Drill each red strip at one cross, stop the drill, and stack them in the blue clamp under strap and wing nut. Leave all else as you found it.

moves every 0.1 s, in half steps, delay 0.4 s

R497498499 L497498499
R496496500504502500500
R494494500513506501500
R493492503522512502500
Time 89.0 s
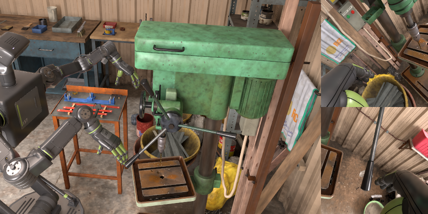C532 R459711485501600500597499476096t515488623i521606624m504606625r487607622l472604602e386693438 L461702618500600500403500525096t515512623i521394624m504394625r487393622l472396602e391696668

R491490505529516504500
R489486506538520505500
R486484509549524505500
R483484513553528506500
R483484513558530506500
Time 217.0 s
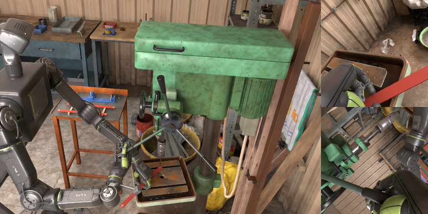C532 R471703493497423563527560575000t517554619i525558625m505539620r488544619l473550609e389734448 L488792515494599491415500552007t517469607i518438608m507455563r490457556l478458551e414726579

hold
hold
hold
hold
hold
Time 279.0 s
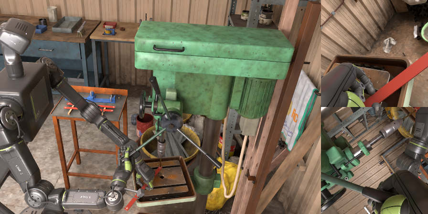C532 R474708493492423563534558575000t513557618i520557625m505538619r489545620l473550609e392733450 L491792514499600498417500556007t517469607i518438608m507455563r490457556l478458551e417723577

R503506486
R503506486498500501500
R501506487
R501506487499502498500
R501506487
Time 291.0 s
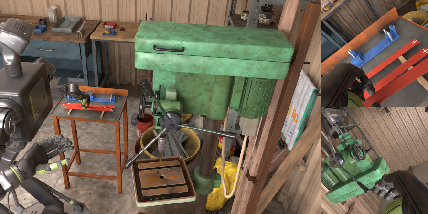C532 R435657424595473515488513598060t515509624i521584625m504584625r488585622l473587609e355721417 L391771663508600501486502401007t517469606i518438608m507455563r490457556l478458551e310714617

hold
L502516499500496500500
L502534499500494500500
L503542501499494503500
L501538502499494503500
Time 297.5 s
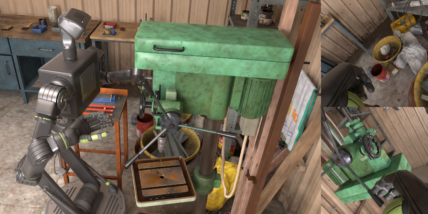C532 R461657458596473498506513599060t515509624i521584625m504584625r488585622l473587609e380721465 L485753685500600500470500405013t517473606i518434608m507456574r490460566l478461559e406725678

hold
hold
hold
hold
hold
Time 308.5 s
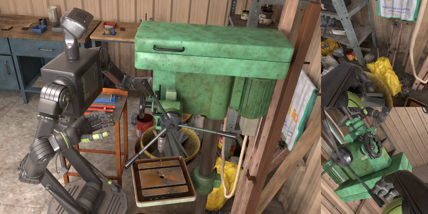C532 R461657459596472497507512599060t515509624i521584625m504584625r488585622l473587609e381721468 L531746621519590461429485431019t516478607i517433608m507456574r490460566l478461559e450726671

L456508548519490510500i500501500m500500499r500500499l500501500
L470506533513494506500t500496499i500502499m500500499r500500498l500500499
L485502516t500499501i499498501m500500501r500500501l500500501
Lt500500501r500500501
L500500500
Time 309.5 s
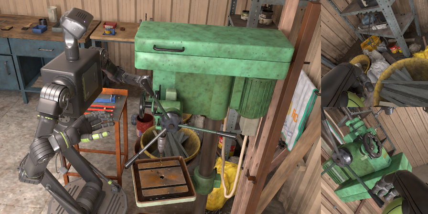C532 R461657459596472497507512599060t515509624i521584625m504584625r488585622l473587609e381721468 L507752648507600495443500418015t517474606i517432608m506456574r490460566l479461560e437719685

hold
hold
hold
B497499503
B489499513
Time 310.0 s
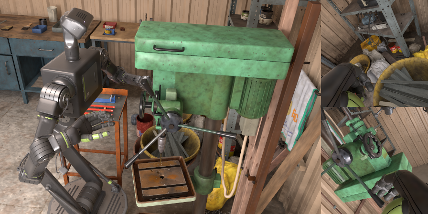C532 R461657459596472497507512599060t515509624i521584625m504584625r488585622l473587609e381721468 L507752648507600495443500418015t517474607i517432608m506456574r490460566l479461560e437719684

B478499528
B467498542
B458496554
B451495563
B446494569
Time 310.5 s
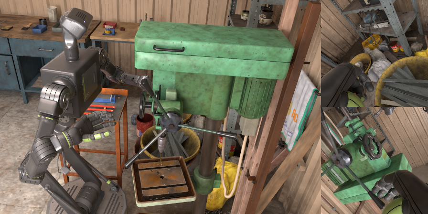C532 R463657462596473501503512599060t515509624i521584625m504584625r488585622l473587609e381721468 L501753653507600495446500416015t517474607i517432608m506456574r490460566l479461560e428719687

B444494572
B444494572
L501498497 B447494568
B452495562
B459496553
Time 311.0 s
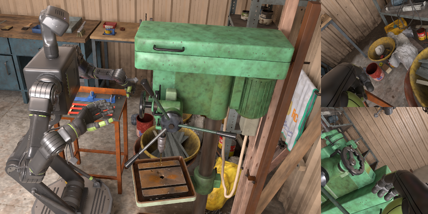C532 R460657481594472521482512598060t515509624i521584625m504584625r488585622l473587609e380721469 L457752675508600497465500406015t517474607i517432608m506456574r490460566l479461560e387719692

B468497541
B478498528
B490499514
hold
hold
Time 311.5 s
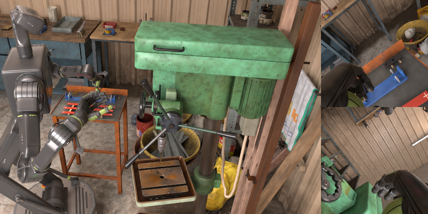C532 R454656499586472542459512591060t515509624i521584625m504584625r488585622l473587609e380721469 L406752687509600499488500401015t517474607i517432608m506456574r490460566l479461560e332719688

hold
hold
hold
hold
hold
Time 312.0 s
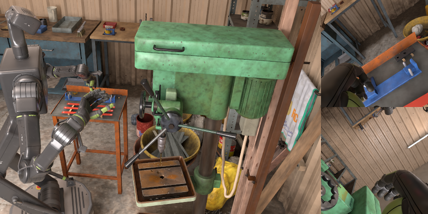C532 R455657502585472546456512589060t515509624i521584625m504584625r488585622l473587609e380721469 L400752688509600499492500400015t517474607i517432608m506456574r490460566l479461560e321719685

hold
L501520502
L499540503
L497558503500498500500
L497564503
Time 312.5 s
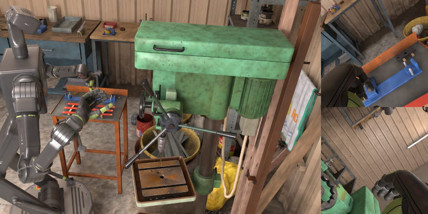C532 R454657502584472546456512589060t515509624i521584625m504584625r488585622l473587609e380721469 L399752688509600499492500400015t517474607i517432608m506456574r490460566l479461560e320719685

L497558503
L497542503
L499520503
hold
L500500500
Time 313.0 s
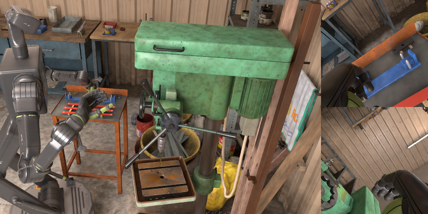C532 R454657502585472546456512589060t515509624i521584625m504584625r488585622l473587609e380721469 L398766689509600499493500400015t517474607i517432608m506456574r490460566l479461560e318722682

hold
L498502501
L487512499
L473526497e477492500
L464534496e470490499
L462538495e468492495
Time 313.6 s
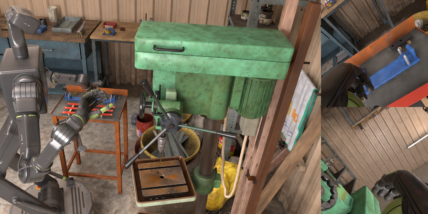C532 R454657502585472546456512589060t515509624i521584625m504584625r488585622l473587609e380721469 L398770689509600499493500400015t517474607i517432608m506456574r490460566l479461560e317723680

L468534495
L478526498
L489520498
L493520498
L498520501
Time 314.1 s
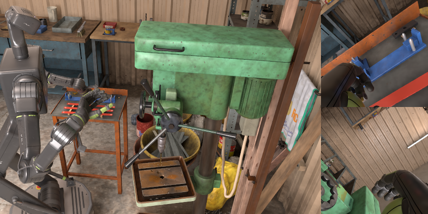C532 R454657502584472546456512589060t515509624i521584625m504584625r488585622l473587609e380721469 L390778688509600499493500400015t517474607i517432608m506456574r490460566l479461560e310721679

L501518502
hold
L498506501t501500500
Lt501495500i500505500
Li501505500
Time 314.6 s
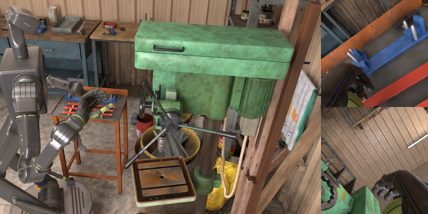C532 R454657502584472546456512589060t515509624i521584625m504584625r488585622l473587609e380721469 L388784688509600499493500400015t517474607i517432608m506456574r490460566l479461560e308722678

Li501505500
Li501506500
Li500505500
Lt500501499i500501499
L500504500t500499499i500502498m500500499r500500499l500500499
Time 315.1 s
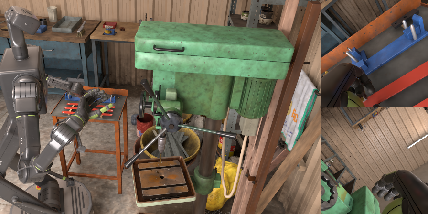C532 R454657501584472546456512589060t515509624i521584625m504584625r488585622l473587609e380721469 L388784688509600499493499400010t517471607i518436608m506456574r490460566l479461560e308722678

Lt501496498i501504497m500500497r500500497l500500497
Lt501495498i501505497l501500497
Lt500498499i500502499m500500497r500500497
Lm500500497r500500497l501499498
Lm500500497r500500497l500500498
L498500501m500500497r500499498l500499498
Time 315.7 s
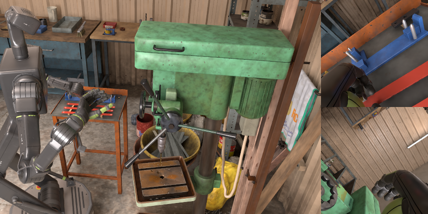C532 R454657502584472546456512589060t515509624i521584625m504584625r488585622l473587609e380721469 L388784687509600499493499400007t517470606i518440607m506456572r490460564l479461558e308722677

L498492501
L501484502
L503478501t500497499i501506499r500499499
L504468500
L504452500t500495498i501507498m500499498r500499498l500499498e506486515
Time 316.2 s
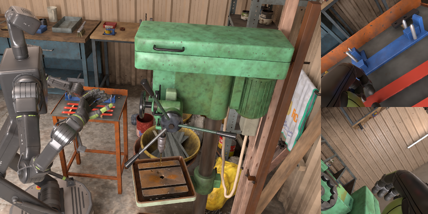C532 R454657502584472546456512589060t515509624i521584625m504584625r488585622l473587609e380721469 L388784687509600499493500400007t517469606i518439607m506456568r490459561l479460555e308722677

L506434500t501493497i502508497r499499497e508482521
L507420502e510484522
L508416499t501493496m500500498r500499498l500500498e515486522
L508414499e518486521
L506416504500498500500e518484521
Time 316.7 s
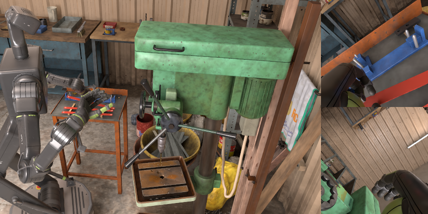C532 R454657502584472546456512589060t515509624i521584625m504584625r488585622l473587609e380721469 L389775687509600499493500400006t517469607i518440608m506456566r490458559l479459553e308720679

L502420512e517480523
L492436531
L479464557
L469486571500498500500
L468494574
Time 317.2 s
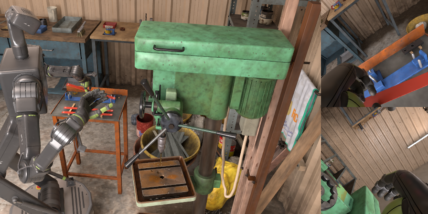C532 R454657502584472546456512589060t515509624i521584625m504584625r488585622l473587609e380721469 L390753688509600500494500400006t517469608i519441608m506455564r490457556l478459551e312716685

L471498564501498497500
L478498549
L486498531
hold
hold
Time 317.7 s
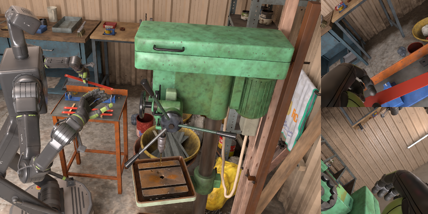C532 R454657502584472546456512589060t515509624i521584625m504584625r488585622l473587609e380721469 L384746705509600500495500400006t517469608i519441608m506455563r490457556l478459551e304706690

hold
hold
hold
L502498499
Li500506497m500500499r499500499l500499500
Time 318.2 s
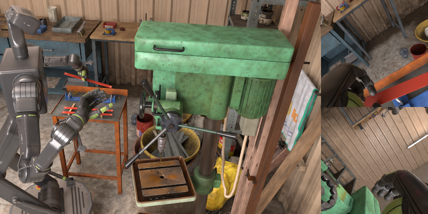C532 R454657502584472546456512589060t515509624i521584625m504584625r488585622l473587609e380721469 L382746710510600500495500400006t517469608i519441608m506455563r490457556l478459551e299704688

Lt502492495
hold
hold
L501518502e501498502
L503540501498500501500
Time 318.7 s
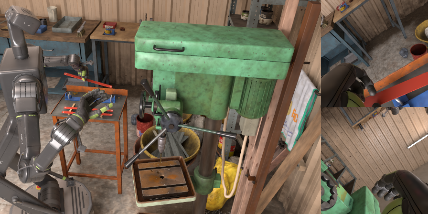C532 R454657502584472546456512589060t515509624i521584625m504584625r488585622l473587609e380721469 L382746710510600500495501400006t517469608i519441608m506455563r490457556l478458551e300704688

L501554502
L503558501
L501552502498498501500
L500544500
L500532500500500500500e502508495
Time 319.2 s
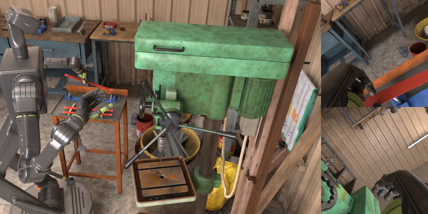C532 R454657502585472546456512589060t515509624i521584625m504584625r488585622l473587609e380721469 L382752710509600499495500400006t518469608i518441608m506455563r489457556l478458551e300705688

L500526500e501504497
L500522500
L500524500
L500526500t500492494i501505498
L500530500
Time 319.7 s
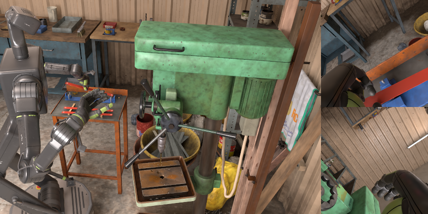C532 R454657502584472546456512589060t515509624i521584625m504584625r488585622l473587609e380721469 L383765710509600498496499400006t518469608i518441608m506455563r489457556l478458551e301710685

L498532501
L498530501
L500526500
L500520500
L500516500
